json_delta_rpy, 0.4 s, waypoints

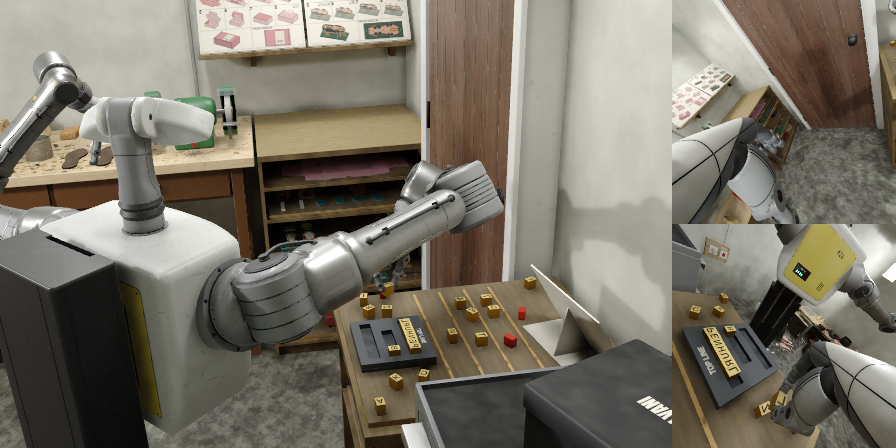R 587 -53 90, -3 2 -100, -95 31 4, 7, tips 16 33 134, 17 65 135, 7 48 69, -11 45 61. L 381 558 337, 0 0 -100, -100 0 0, 104, tips 9 10 133, 25 -112 135, 6 -113 135, -11 -113 131. Camera -527 -882 823, 70 60 -39, 64 -77 -5

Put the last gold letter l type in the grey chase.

{"right": {"position": {"x": -33.7, "y": -26.7, "z": -1.0}, "rotation": {"roll": 0.0, "pitch": 2.2, "yaw": 40.9}, "grip": 0.00, "thumb": {"thumb_x": 2.0, "thumb_y": 21.3, "thumb_z": -7.4}, "index": {"index_x": 3.7, "index_y": -21.0, "index_z": -8.0}, "middle": {"middle_x": -0.1, "middle_y": -0.1, "middle_z": -0.2}, "ring": {"ring_x": 0.0, "ring_y": 1.0, "ring_z": -0.6}}, "left": {"position": {"x": -0.3, "y": -0.2, "z": 0.1}}}
